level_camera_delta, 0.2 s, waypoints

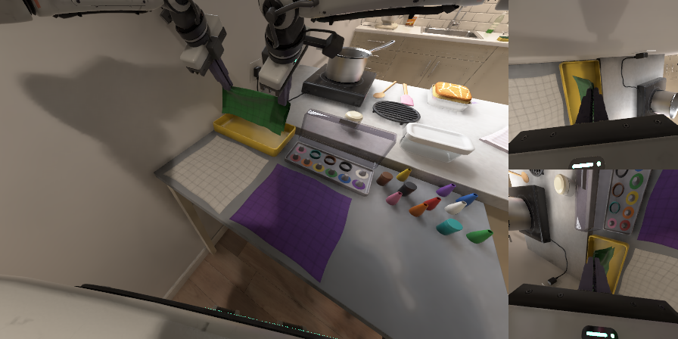R 84 226 474, 15 83 53, -50 53 -68, 3. L -87 225 574, 26 84 48, 43 -54 72, 4. Base. Head 10 48. Camera 424, 0 74 67, 100 0 0

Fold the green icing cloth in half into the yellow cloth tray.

R498502525506504497502 L499502529507503497502 B500500501
